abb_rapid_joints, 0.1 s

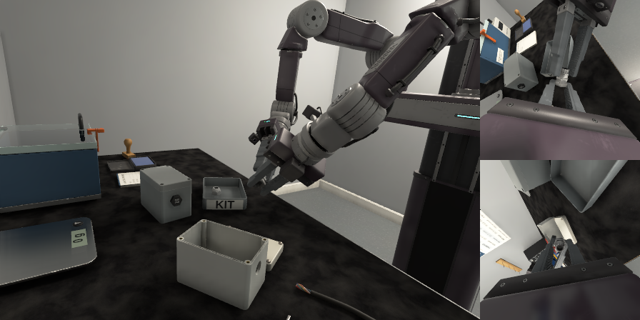R joints 19 70 108 117 62 -70, 538 -138 969, 66 60 -46, -53 -6 -85, 34. L joints -14 77 62 70 43 11, 564 -111 954, 15 -69 -70, -74 39 -55, 25. Torso joints 804. Camera 907 354 1176, -51 -82 -28, -86 51 6
T_ROB_R: MoveAbsJ [19.3,69.6,108.3,117.3,61.9,-70.0], vmax, fine, tool0;
T_ROB_R: g_MoveTo 33.8;
T_ROB_L: MoveAbsJ [-14.1,76.5,62.0,70.3,42.6,10.9], vmax, fine, tool0;
T_ROB_L: g_MoveTo 24.7;
Set_torso [803.7];

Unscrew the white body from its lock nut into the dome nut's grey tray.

T_ROB_R: MoveAbsJ [19.3,69.6,108.6,117.8,62.1,-40.2], vmax, fine, tool0;
T_ROB_L: g_MoveTo 0.4;
